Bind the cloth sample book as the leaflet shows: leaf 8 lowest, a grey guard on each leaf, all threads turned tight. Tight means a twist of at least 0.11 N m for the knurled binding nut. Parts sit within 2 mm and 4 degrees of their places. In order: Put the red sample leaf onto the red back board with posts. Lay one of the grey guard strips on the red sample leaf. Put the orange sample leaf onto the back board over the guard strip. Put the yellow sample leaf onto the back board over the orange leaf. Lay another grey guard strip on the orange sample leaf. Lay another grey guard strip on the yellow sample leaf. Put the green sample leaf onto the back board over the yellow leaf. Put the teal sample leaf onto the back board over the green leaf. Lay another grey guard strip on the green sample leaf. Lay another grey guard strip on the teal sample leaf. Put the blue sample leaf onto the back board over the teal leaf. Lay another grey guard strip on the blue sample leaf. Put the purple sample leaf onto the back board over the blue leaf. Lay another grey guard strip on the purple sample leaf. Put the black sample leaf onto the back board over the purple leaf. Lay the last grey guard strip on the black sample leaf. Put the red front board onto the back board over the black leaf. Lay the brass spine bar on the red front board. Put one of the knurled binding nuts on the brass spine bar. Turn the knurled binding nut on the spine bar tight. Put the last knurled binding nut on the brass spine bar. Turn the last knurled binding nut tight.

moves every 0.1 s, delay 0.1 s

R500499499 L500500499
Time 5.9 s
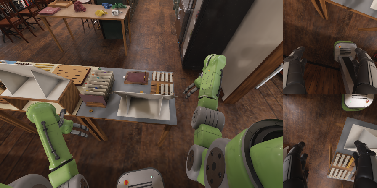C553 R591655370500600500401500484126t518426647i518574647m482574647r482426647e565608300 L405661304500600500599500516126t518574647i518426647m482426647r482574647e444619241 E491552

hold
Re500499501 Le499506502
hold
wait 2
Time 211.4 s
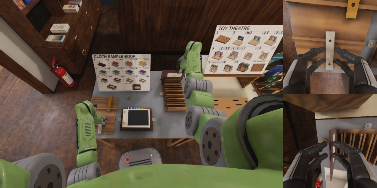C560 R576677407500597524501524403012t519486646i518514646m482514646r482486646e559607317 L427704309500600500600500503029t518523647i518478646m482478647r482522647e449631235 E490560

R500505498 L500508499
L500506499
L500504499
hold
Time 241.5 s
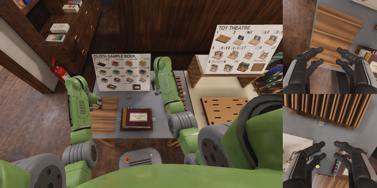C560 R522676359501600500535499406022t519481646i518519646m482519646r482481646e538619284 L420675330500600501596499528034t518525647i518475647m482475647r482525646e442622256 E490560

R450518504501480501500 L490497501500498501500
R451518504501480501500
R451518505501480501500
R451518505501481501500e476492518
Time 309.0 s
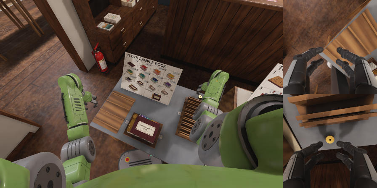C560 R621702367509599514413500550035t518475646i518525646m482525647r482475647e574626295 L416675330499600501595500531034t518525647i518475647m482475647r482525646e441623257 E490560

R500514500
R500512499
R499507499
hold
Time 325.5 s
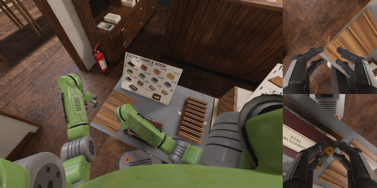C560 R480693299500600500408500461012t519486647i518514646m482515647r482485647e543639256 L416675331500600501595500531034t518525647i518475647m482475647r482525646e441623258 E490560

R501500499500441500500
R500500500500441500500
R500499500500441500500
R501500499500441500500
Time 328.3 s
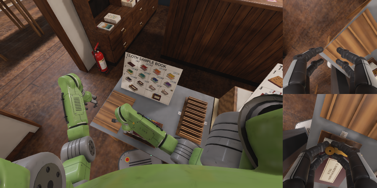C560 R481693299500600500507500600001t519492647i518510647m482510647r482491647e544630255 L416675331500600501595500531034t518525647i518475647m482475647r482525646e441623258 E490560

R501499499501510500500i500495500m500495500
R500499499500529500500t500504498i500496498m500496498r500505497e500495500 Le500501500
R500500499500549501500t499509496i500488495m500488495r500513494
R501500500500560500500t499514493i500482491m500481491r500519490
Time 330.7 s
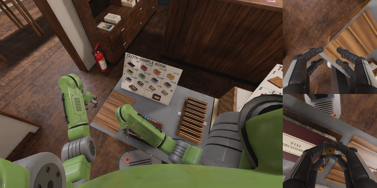C560 R481694299500600500402500519000t519496647i518506646m482505646r482498645e543640255 L416675331500600501595500531034t518525647i518475647m482475647r482525646e441624258 E490560

R500499499500563500500
R500499499500563500500
R500499499500559500500
R500499499500539500500
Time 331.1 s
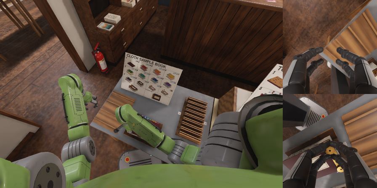C560 R481694299500600500452500588000t519496647i518506646m482505646r482498645e543641256 L416675331500600501595500531034t518525647i518475647m482475647r482525646e441624258 E490560

hold
Rr500517491
hold
Rt500512494i500484492m500484492r500514493
R500499499501497500500t500507496i500489494m500490495r500508495
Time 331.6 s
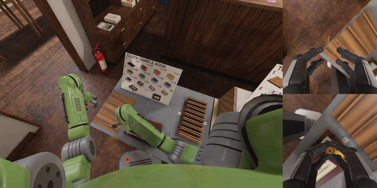C560 R480694299500600500464500593000t519496647i518506646m482505646r482498646e543642256 L416675331500600501595500531034t518525647i518475647m482475647r482525646e441624258 E490560

R500499499501491500500t500498499i500500498m500501499r500497499
R500499499500473500500t500491500i500507500m500509501r500489501
R500499499500454500500i500508500m500511501r500488501
R500499499500443500500t500493501i500507502m500512502r500488502
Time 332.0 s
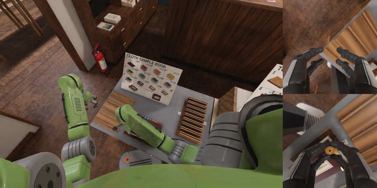C560 R480694299500600500434500575007t519488646i518511646m482510646r482490646e543641255 L416675331500600501595500531034t518525647i518475647m482475647r482525646e441624258 E490560

R501500499500441500500i500503501m500506501r500494501
R501500500500441500500m500501500r500499500
R501500500500441500500r500501500
R501500499500441500500
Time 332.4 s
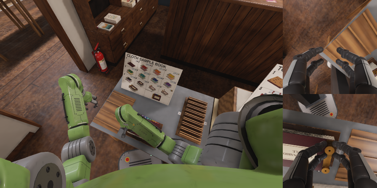C560 R480694300500600500400500502013t519485647i518514647m482515647r482485647e543640255 L416675331500600501595500531034t518525647i518475647m482475647r482525646e441624258 E490560

R501500499500441500500m500499500
R501499499500441500500
R501499499500441500500
R501499499500441500500
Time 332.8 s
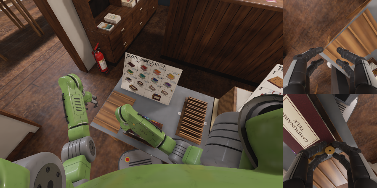C560 R481694299500600500432500427013t519485647i518514647m482515647r482485647e543639255 L416675331500600501595500531034t518525647i518475647m482475647r482525646e441624258 E490560

R501500499500441500500
R501500499500441500500
R500499500501441500500
R500499499501441500500
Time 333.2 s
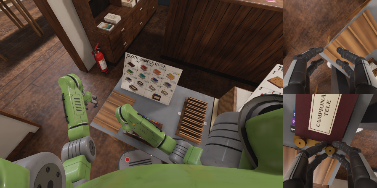C560 R481694300500600500508500400013t519485647i518514647m482514647r482485647e543637255 L416675331500600501595500531034t518525647i518475647m482475647r482525646e441624258 E490560

R501500499500441500500
R501500499500441500500
R501500499500441500500
R500499499500441500500
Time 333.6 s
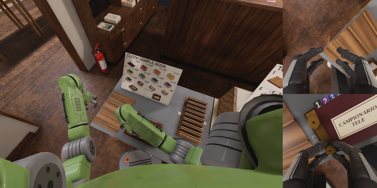C560 R481694299500600500580500439013t519485647i518514647m482514647r482485647e544636255 L416675331500600501595500531034t518525647i518475647m482475647r482525646e441624258 E490560

R500499499500441500500
R501499499500441500500
R501500499500441501500
R501500500500441501500
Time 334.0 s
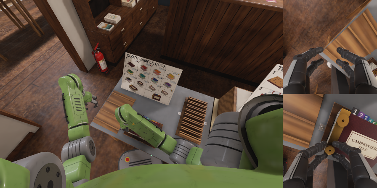C560 R481694299500600500598500519013t519485647i518514647m482514647r482485647e544634255 L416675331500600501595500531034t518525647i518475647m482475647r482525646e441624258 E490560

R501500500500441500500
R500499499500441500500
R500499499500442500500
R501499499500441501500
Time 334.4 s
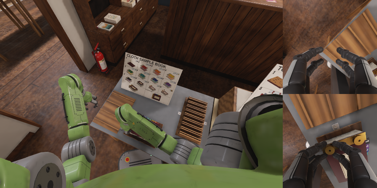C560 R480694299500600500552500585013t519485647i518514647m482514647r482485647e543632255 L416675331500600501595500531034t518525647i518475647m482475647r482525646e441624258 E490560

R501499499500445501500
R501500499500464500500
hold
hold
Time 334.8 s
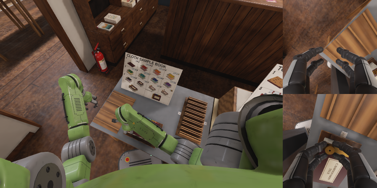C560 R480694299500600500502500600013t519485647i518514647m482514647r482485647e544630255 L416675331500600501595500531034t518525647i518475647m482475647r482525646e441624258 E490560

hold
Rt500506500i500494500m500495500r500505500
R501500499500502500500
R501500499500504500500t500506500i500494500m500495500r500505500
R501500499501505500500t500506500i500494500m500495500r500505500
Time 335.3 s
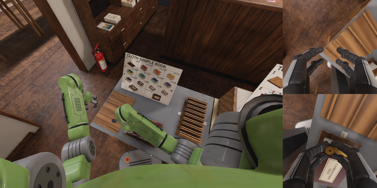C560 R481694299500600500505500600002t519491647i518509647m482510647r482490647e544630255 L416675331500600501595500531034t518525647i518475647m482475647r482525646e441624258 E490560

R500500499501506500500m500495500r500505500
R501500499500510500500t500502499i500497499m500498499r500502499
R501500500500529500500t500507497i500490496m500492497r500509497
R500500500500549500500t500511494i500484492m500486493r500514493
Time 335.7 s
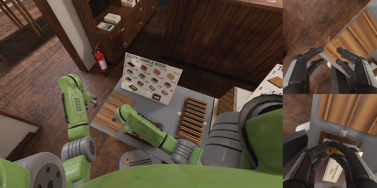C560 R481694299500600500525500597000t519494647i518506647m482507646r482493646e544631255 L416675331500600501595500531034t518525647i518475647m482475647r482525646e441624258 E490560

R500499499500560500500t499513494i500483491m500484492r500516492
R501499499500563501500t499514493i500481490m500483491r500517491
R501499499500563501500t500515493i500480490m500481491r500518491
R501499499500563500500i500479489m500481490r500519490
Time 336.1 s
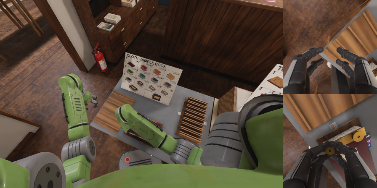C560 R481694299500600500590501543000t519495647i518506647m482506646r482495646e544633255 L416675331500600501595500531034t518525647i518475647m482475647r482525646e441624258 E490560

R500499499500563499500
R500499499500563500500
R501499499500563500500
R501499499500563500500
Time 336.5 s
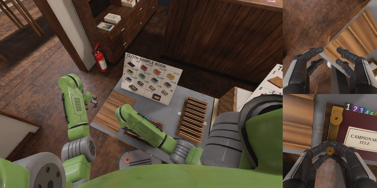C560 R481694299500600500590500457000t519495647i518506647m482505646r482495646e544636255 L416675331500600501595500531034t518525647i518475647m482475647r482525646e441624258 E490560

R500499499500563500500t499515492
R500499499500563500500
R501499499500563500500
R501499499500563500500
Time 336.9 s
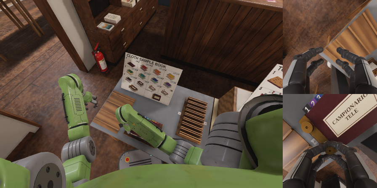C560 R481694299500600500524500403000t519495647i518506647m482505646r482495646e544638255 L416675331500600501595500531034t518525647i518475647m482475647r482525646e441624258 E490560

R500499499500563500500
R500499499500563500500
R500499499500564500500
R501499500500564500500
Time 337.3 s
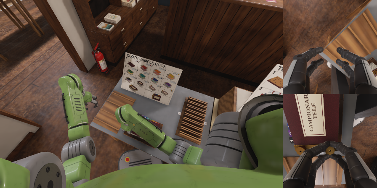C560 R480694299500600500439500421000t519495647i518506647m482505646r482495646e543639255 L416675331500600501595500531034t518525647i518475647m482475647r482525646e441624258 E490560

R501499500500563500500
R500499499500563500500
R500499499500563500500
R501499499500563500500
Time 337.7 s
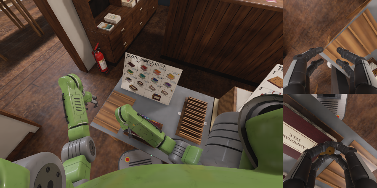C560 R481694299500600500400500498000t519495647i518506647m482505646r482495646e543641255 L416675331500600501595500531034t518525647i518475647m482475647r482525646e441624258 E490560

R501499499500563501500
R500499499500563501500
R501499499500563500500
R501499499500559500500
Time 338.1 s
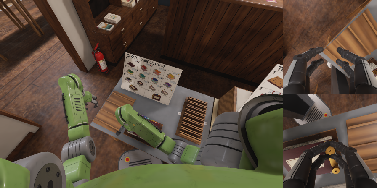C560 R481694299500600500435500576000t519495647i518506647m482505646r482495646e543642255 L416675331500600501595500531034t518525647i518475647m482475647r482525646e441624258 E490560

R500499499500538500500
R500499499500516500500
Rt500513494i500481491m500484492r500516492
Rt500511495i500484493m500487494r500513494
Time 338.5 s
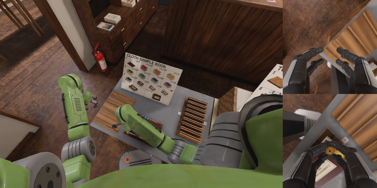C560 R480694299500600500465500594000t519495647i518506647m482505646r482495646e543642256 L416675331500600501595500531034t518525647i518475647m482475647r482525646e441624258 E490560

Ri500484492
hold
R501499499500498500500t500509495i500486493m500488494r500512494
R501499499500495500500t500502497i500495496m500496497r500504497
R501499499500483500500t499494499i500505499m500505500r500495500
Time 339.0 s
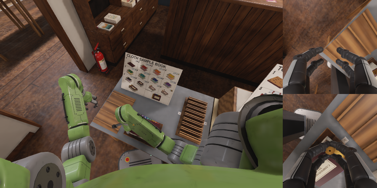C560 R481694299500600500462500593000t519494647i518506647m482506646r482494646e543642256 L416675331500600501595500531034t518525647i518475647m482475647r482525646e441624258 E490560

R500499499500462500500t499491500i500508500m500508501r500492501
R501499499500447500500r500493501
R501500499500442500500m500506501
R501500499500441500500m500503500
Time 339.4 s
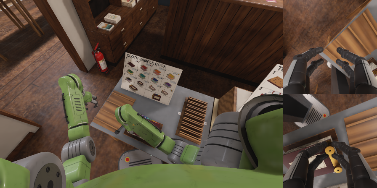C560 R481694299500600500414500551012t518486647i518513647m482513647r482487647e543641256 L416675331500600501595500531034t518525647i518475647m482475647r482525646e441624258 E490560

R500500500500441500500m500501500
R501500499500441500500
R501499499500441500500
R501499499500441500500
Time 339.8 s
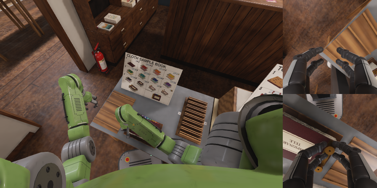C560 R481694299500600500404500470012t518486647i518514647m482514647r482486647e543640255 L416675331500600501595500531034t518525647i518475647m482475647r482525646e441624258 E490560

R501500499500441500500
R500500500500441500500
R500499500500441500500
R501499499500441500500
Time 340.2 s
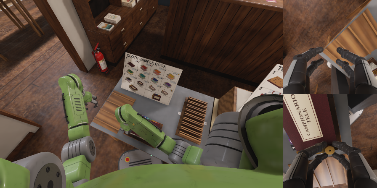C560 R480694300500600500458500409012t518486647i518514647m482514647r482486647e543639256 L416675331500600501595500531034t518525647i518475647m482475647r482525646e441624258 E490560

R501499499500441500500
R501500499500441500500
R500500499500441500500
R500500499500441500500
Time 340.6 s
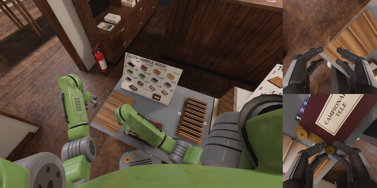C560 R480694299500600500539500408012t518486647i518514647m482514647r482486647e543638255 L416675331500600501595500531034t518525647i518475647m482475647r482525646e441624258 E490560

R501499499500441501500
R501499499500441501500
R501499499500441500500
R501500499500441500500
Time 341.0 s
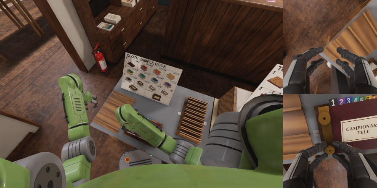C560 R481694299500600500594500467012t518486647i518514647m482514647r482486647e543636255 L416675331500600501595500531034t518525647i518475647m482475647r482525646e441624258 E490560

R500500500500441500500
R501500500500441501500
R501499499500441501500
R501499499500442500500
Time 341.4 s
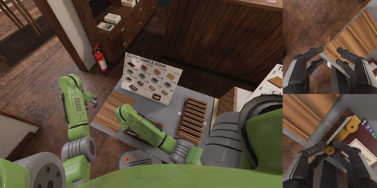C560 R481694299500600499588500548012t518486647i518514647m482514647r482486647e544634255 L416675331500600501595500531034t518525647i518475647m482475647r482525646e441624258 E490560

R500500499501441500500
R500499499501441500500
R501499499500441500500
R501500499500454500500
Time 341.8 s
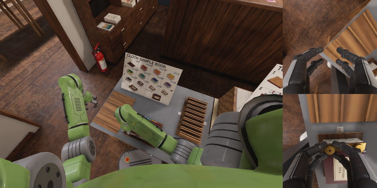C560 R481694299500600500523500597012t518486647i518514647m482514647r482486647e544632255 L416675331500600501595500531034t518525647i518475647m482475647r482525646e441624258 E490560

R501500500500476501500
R501500499500493500500
hold
R500499499
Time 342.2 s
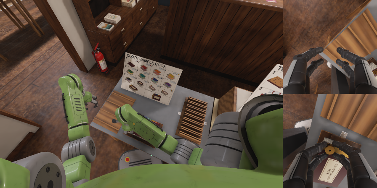C560 R481694299500600500502500600012t518486647i518514647m482514647r482486647e544631255 L416675331500600501595500531034t518525647i518475647m482475647r482525646e441624258 E490560

hold
Rt500505500i500494500m500495500r500506500
R501500499500501500500
R501501499500503500500t500505500i500494500m500494500r500506500
R501500499500504501500t500505500i500494500m500494500r500506500
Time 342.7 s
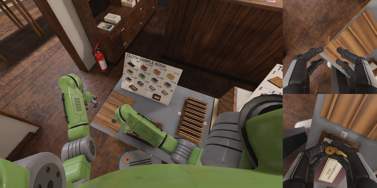C560 R481694299500600500504500600003t518490647i518509647m482510647r482491647e544631255 L416675331500600501595500531034t518525647i518475647m482475647r482525646e441624258 E490560

R501500499500505501500t500505500m500494500
R501500500500507500500t500501500i500497499m500497499r500503499
R500500500500519500500t500507497i500488495m500489495r500511495
R500500499500540500500t500512494i500482491m500483491r500518491
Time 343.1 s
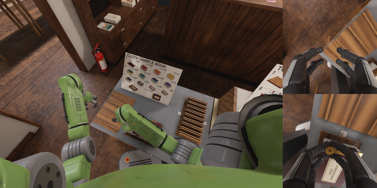C560 R481694300500600500518500598000t518493647i518506647m482507647r482494647e544632255 L416675331500600501595500531034t518525647i518475647m482475647r482525646e441624258 E490560

R501499499500556500500t500513493i500481490m500481490r500520490
R501499499500562500500t500511495i500484492m500483492r500517492
R501499499500563500500t500512495i500482491m500482491r500518491
R500499499500563500500t500513493i500480489m500480489r500520489
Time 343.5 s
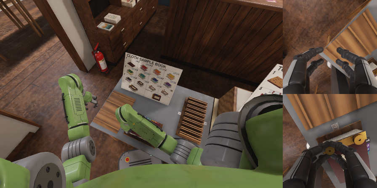C560 R481694299500600500585500553000t518494647i518505647m482506647r482495647e544634255 L416675331500600501595500531034t518525647i518475647m482475647r482525646e442624258 E490560

R500499499500563500500t500514493i500479489m500479489r500521489
R501499499500563500500
R501499499500563500500
R501499499500563500500
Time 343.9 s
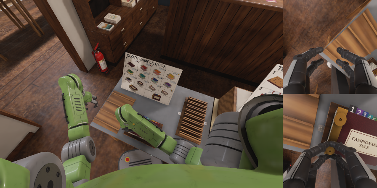C560 R481694299500600500595500467000t518494646i518505647m482506647r482495647e544636255 L416675331500600501595500531034t518525647i518475647m482475647r482525646e441624258 E490560

R500499499500563500500
R500499499500563500500
R501499499500563500500
R501499499500563500500
